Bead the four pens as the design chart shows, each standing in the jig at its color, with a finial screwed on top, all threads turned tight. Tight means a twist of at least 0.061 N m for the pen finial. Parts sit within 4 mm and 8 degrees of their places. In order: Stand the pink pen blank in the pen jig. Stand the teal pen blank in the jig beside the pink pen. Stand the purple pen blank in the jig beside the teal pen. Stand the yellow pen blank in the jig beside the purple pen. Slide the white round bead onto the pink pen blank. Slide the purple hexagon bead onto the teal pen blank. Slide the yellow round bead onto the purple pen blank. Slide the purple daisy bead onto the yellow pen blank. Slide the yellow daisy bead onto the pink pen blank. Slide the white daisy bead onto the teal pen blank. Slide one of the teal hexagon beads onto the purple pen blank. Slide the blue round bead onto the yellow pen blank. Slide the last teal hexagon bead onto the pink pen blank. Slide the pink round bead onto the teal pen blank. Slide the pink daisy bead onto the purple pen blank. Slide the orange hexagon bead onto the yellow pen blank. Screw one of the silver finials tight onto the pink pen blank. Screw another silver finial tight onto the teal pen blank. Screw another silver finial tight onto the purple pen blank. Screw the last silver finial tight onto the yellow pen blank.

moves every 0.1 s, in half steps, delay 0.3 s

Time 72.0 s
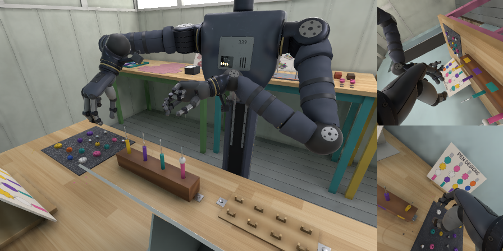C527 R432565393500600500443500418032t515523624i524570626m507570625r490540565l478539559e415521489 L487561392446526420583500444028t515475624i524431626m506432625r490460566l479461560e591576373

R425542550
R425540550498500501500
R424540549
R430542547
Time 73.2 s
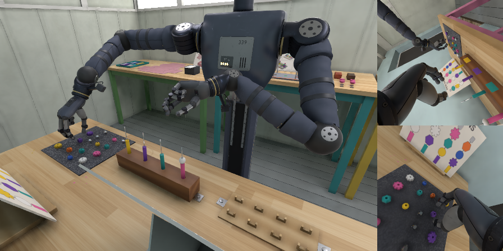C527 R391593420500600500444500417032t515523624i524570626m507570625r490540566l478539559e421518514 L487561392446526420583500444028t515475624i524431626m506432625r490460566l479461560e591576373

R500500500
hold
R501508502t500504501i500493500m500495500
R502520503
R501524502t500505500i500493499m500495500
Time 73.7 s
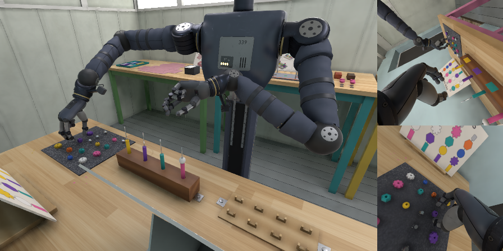C527 R391595420499600500443500418032t515523624i524570626m507570625r490540566l478539559e421519514 L487561392446526420583500444028t515475624i524431626m506432625r490460566l479461560e591576373

R500518500500498500500t500506500i500493500m500495500
R500510500t500506500i500494500m500495500
Rt500505500i500494500m500494500
Rt500507499i500493499m500494499
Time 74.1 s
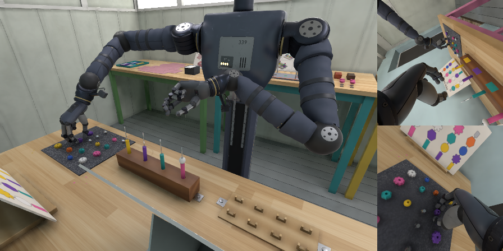C527 R391599420499600500444500417021t515528625i524563625m507565625r490540566l478539559e421519513 L487561392446526420583500444028t515475624i524431626m506432625r490460566l479461560e591576373

Rt500508499i500494500m500494500
Rt500504499m500499500
Rt501508498i499499499m499498499
R500504500t501513496i499497498m499496497r500500498l501501498
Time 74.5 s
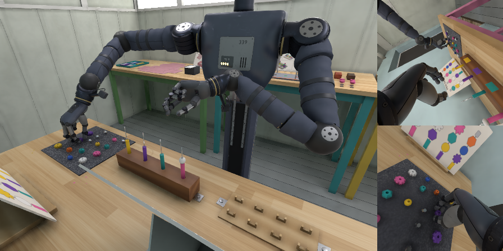C527 R391599420500600500444500417012t515530625i524555626m507558625r490540566l478539559e421520513 L487560392446526420583500444028t515475624i524431626m506432625r490460566l479461560e591576373

R500500500t501514496r500500497
R500486500t501514496i499495498m500494498l501501497
R502466499t501511497m500494498r500500497
R512448493t501508498i499496498m500494498r500500497l500500498
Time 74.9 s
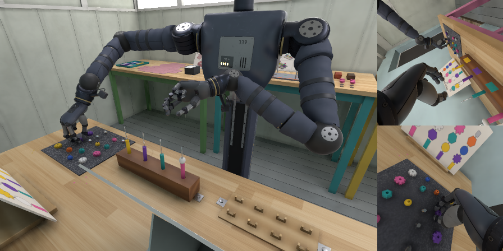C527 R391599420500600500444500417009t515532625i524555626m506558625r490540564l479539558e421520513 L487561392446526420583500444028t515475624i524431626m506432625r490460566l479461560e591576373

R533436478r500500497l500500498
R554436465t501509498r500500497l500500498
R570446453502500499500i499496499r500501498l500501498
R578452447t501511497l500501498
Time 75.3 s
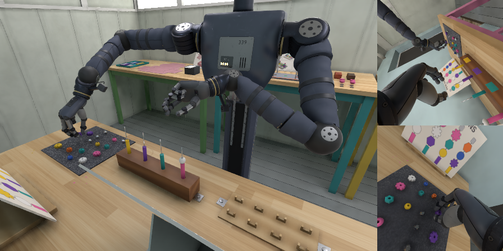C527 R393591419500600500444500417009t515533625i524555625m507558626r490540561l479540555e421518515 L487561392446526420583500444028t515475624i524431626m506432625r490460566l479461560e591576373

R581454448t501512496i499495498m499494497r499501498l500501498
R581454448e482506449
R581454448r500501498e481502437
R581454448t501512497e483508430
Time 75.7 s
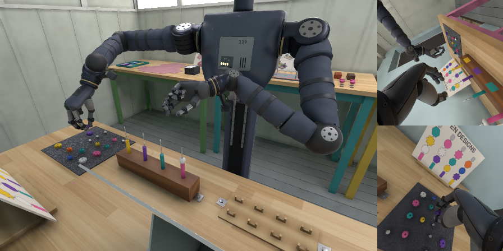C527 R409578409500600500444500417009t515533625i524555625m507558626r491541558l479541553e420519510 L487561392446526420583500444028t515475624i524431626m506432625r490460566l479461560e591576373

R581454448r500502499e484506425
R582460446e489504411
R584466445e493502403
R588478444e500504396
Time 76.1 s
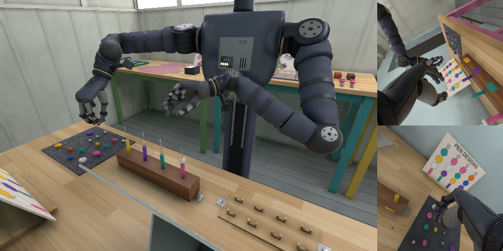C527 R427568397500600500444500417009t515533625i524554625m506558625r490542556l478541551e416521497 L487561392446526420583500444028t515475624i524431626m506432625r490460566l479461560e591576373

R590488443
R589496442
R589500442t500510497i498496499
R588502444t500508498m500495498
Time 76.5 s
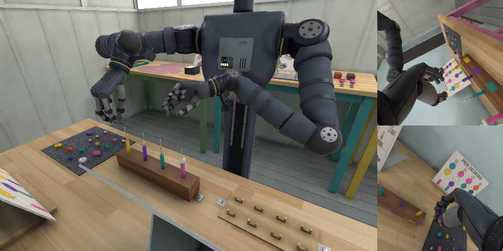C527 R444562387500600500444500417009t515533625i524554625m506558625r490543556l478541551e415522476 L487561392446526420583500444028t515475624i524431626m506432625r490460566l479461560e591576373

R582502446i499496499r500500501
R573502454
R561502462
R546502471
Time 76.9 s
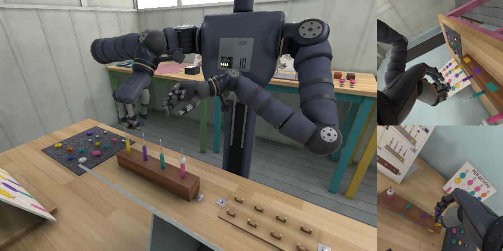C527 R466562373500600501444500417009t515533625i523555625m506558625r490543556l478541551e420523451 L487561392446526420583500444028t515475624i524431626m506432625r490460566l479461560e591576373

R530500480
R517500490
R508500497
hold
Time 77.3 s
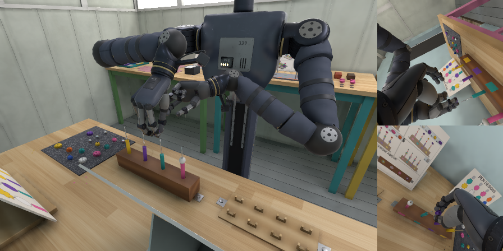C527 R478562365500600501444501417009t515532625i524554625m506558625r490543557l478541551e428523436 L487561392446526420583500444028t515475624i524431626m506432625r490460566l479461560e591576373

hold
R500502497497500500500
R500504493
R499506496
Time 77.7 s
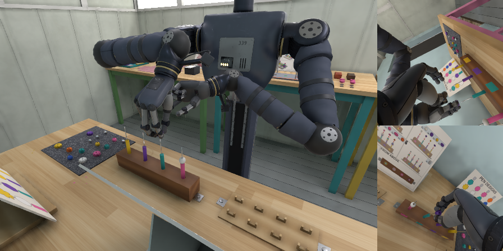C527 R480562364500600500444500417009t515532625i524554625m506558625r490543557l478541551e430523434 L487561392446526420583500444028t515475624i524431626m506432625r490460566l479461560e591576373

R502508499
R500508500
R500508500
R500508500
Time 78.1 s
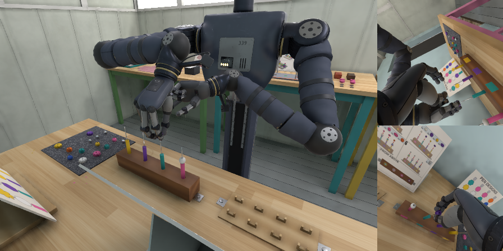C527 R480563363500600499444499417009t515532625i524554625m506558625r490543557l478541551e430524434 L487561392446526420583500444028t515475624i524431626m506432625r490460566l479461560e591576373

R500510500
R500510500
R500512500
R500514500
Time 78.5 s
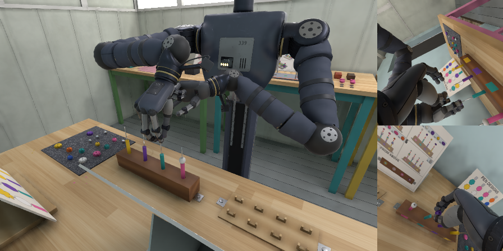C527 R480565363500600499444499417009t515532625i524554625m506558625r490543557l478541551e430525434 L487561392446526420583500444028t515475624i524431626m506432625r490460566l479461560e591576373

R500516500
R500520500
R500522500
R500522500
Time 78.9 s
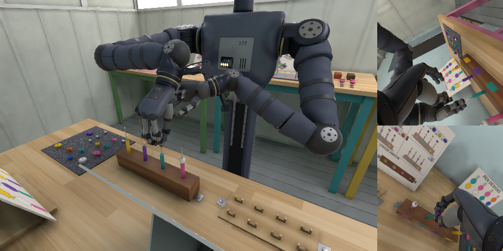C527 R480568363500600499444500417009t515532625i524554625m506558625r490543557l478541551e430526434 L487561392446526420583500444028t515475624i524431626m506432625r490460566l479461560e591576373

R498520501
R500518500
R501514502
R501508502
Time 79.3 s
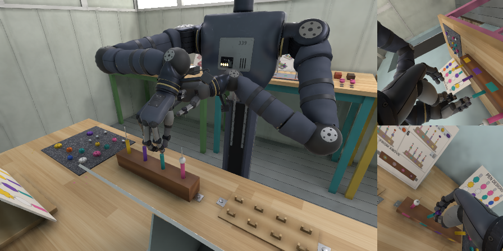C527 R480572363500600499444500417009t515532625i524554625m506558625r490543557l478541551e430529434 L487561392446526420583500444028t515475624i524431626m506432625r490460566l479461560e591576373

R500502500
hold
hold
R500500500t500507498i499497499m500496498
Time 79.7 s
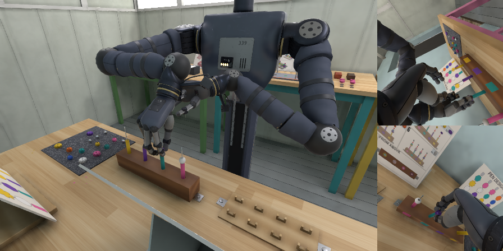C527 R480576363500600499444499417009t515532625i524554625m506558625r490543557l478541551e430530435 L487561392446526420583500444028t515475624i524431626m506432625r490460566l479461560e591576373

Rt500502500i500499500m500499500
R500502500t500499500i500501500m500501500
R500498500t500498500i500502500m500502500
R501482502t500497500i500504500m500503500
R500462503t500496500i500505500m500504500
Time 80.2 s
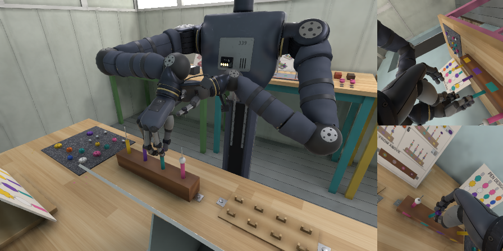C527 R480576363500600499444499417011t514531625i524555626m506559626r490543557l478541551e430530435 L487561392446526420583500444028t515475624i524431626m506432625r490460566l479461560e591576373

R490444507t500492500i500513500m500509500r500500503l500499501
R478434517t501495500r500498506l500498506
R453450535t501498499r500499504
R431472551r499500503l500499503
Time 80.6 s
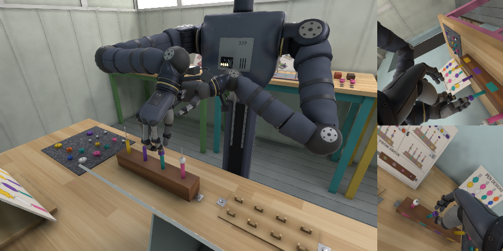C527 R480570363500600499444499417019t514528625i524560626m506563626r490543557l478541552e430528435 L487561392446526420583500444028t515475624i524431626m506432625r490460566l479461560e591576373

R421490558r500500502l501500502
R420498560r500500502
R420502560r500500502
R421502558r500500502l500500502
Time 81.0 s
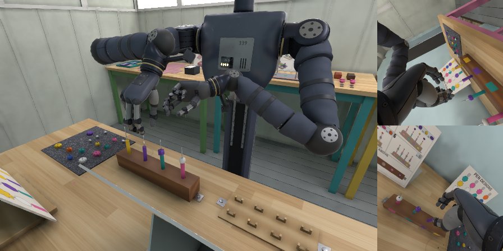C527 R468561372500600499444499417030t515524624i524569626m506570626r490542562l478539557e423522445 L487561392446526420583500444028t515475624i524431626m506432625r490460566l479461560e591576373

R421506558r500499501
R421514558r500499501
R425528556
R428540554
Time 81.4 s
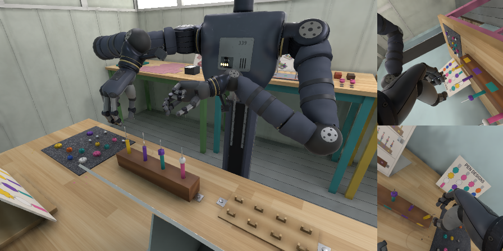C527 R452561383500600499444499417030t515525624i524570626m506570626r490542565l479539559e416522468 L487561392446526420583500444028t515475624i524431626m506432625r490460566l479461560e591576373

R433550550
R436556548
R436558548
R436558548
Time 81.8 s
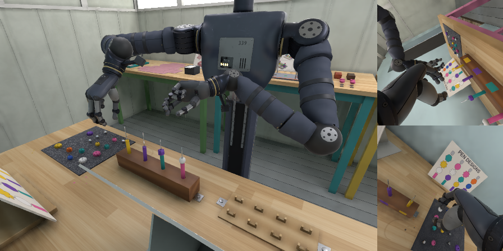C527 R433568397500600499444499417030t515524624i524570626m506570626r490541566l479539560e415522491 L487561392446526420583500444028t515475624i524431626m506432625r490460566l479461560e591576373

R441556544
R450554537
R466552525
R479548516
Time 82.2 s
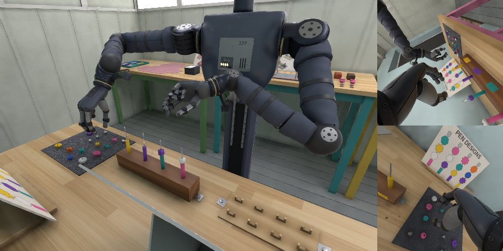C527 R419581407500600499444500417030t515524624i524570626m506570626r490541566l479539560e418521506 L487561392446526420583500444028t515475624i524431626m506432625r490460566l479461560e591576373

R490536507
R498524501
R502514499
hold
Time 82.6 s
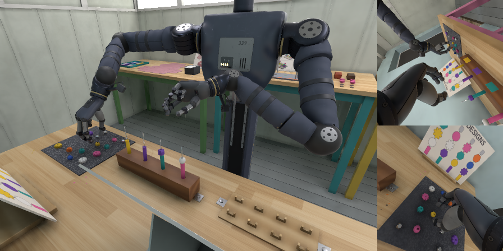C527 R411592412500600499444500417030t515524624i524570626m506570626r490541566l479539560e420521511 L487561392446526420583500444028t515475624i524431626m506432625r490460566l479461560e591576373

hold
hold
R500512500501502502500t500504500i500494500m500494500
R501522502
R501520502503500500500t500504500i500494499m500494499
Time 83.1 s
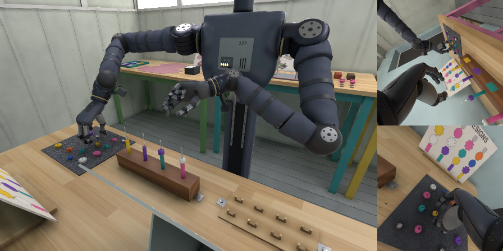C527 R412595412500600499444499417030t515524624i524570626m506570626r490541566l479539560e420521510 L487561392446526420583500444028t515475624i524431626m506432625r490460566l479461560e591576373

R500514500t500504500i500494499m500494499
R500506500500500500500t500504500i500495500m500495500
Rm500496500
Rt500504500i500496500m500495500
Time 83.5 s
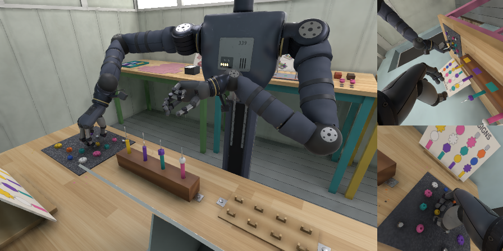C527 R412598413500600500443500418021t515528624i524564625m506564625r490541566l479539560e419522509 L487561392446526420583500444028t515475624i524431626m506432625r490460566l479461560e591576373

Rt500504500i500495500m500495500
Rt499500500i500495500m501500500
Rt500504499i499499499m500499499
R500498500t500509498i499498499m500497498r500500499l500500498
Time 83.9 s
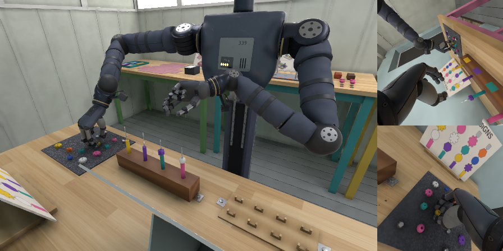C527 R412599413500600501443500418012t515531624i524559625m506558625r490541566l479539560e419523508 L487561392446526420583500444028t515475624i524431626m506432625r490460566l479461560e591576373

R500492500t501513496i499497498m499495497r500500497l501500497
R500478500t501511497m500495498
R503462498t501511497i498494498m500494498r500500497l501501497
R514446489t500508498r500500497
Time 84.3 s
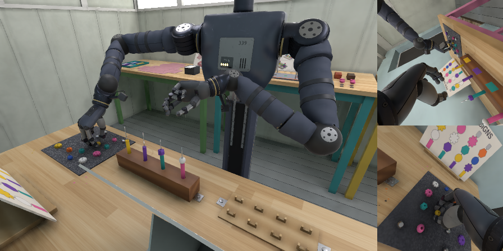C527 R412599413500600501443500418011t515531625i524557625m506557625r490541566l479539560e419523508 L487561392446526420583500444028t515475624i524431626m506432625r490460566l479461560e591576373

R527436483l500500498
R542432469r500500497l500500498
R555436459e485496464
R561440455r500501497l500501498e485500449
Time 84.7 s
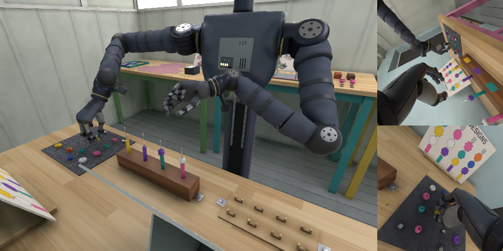C527 R413591412499600500443500418006t516535624i523556625m506556625r490541561l479540556e419521510 L487561392446526420583500444028t515475624i524431626m506432625r490460566l479461560e591576373

R564440455
R564444455
R565444454r500501498l500501498
R569452452
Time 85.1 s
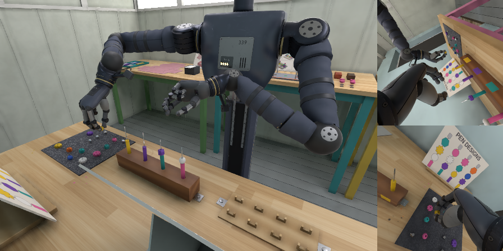C527 R424576404499600500443500418007t516534624i523556625m506555625r490541558l479540553e417521502 L487560392446526420583500444028t515475624i524431626m506432625r490460566l479461560e591576373

R572462449
R574478445
R575490444
R572496449
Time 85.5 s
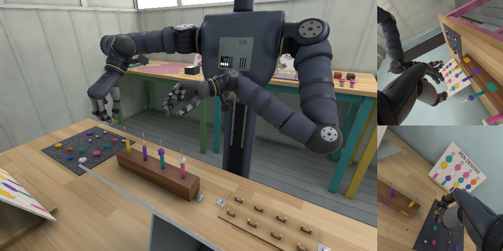C527 R439565394499600500443500418007t516534624i523556625m506555625r490542556l478542551e415522485 L487561392446526420583500444028t515475624i524431626m506432625r490460566l479461560e591576373

R565500454
R554502462e519498431
R543502471
R532502479
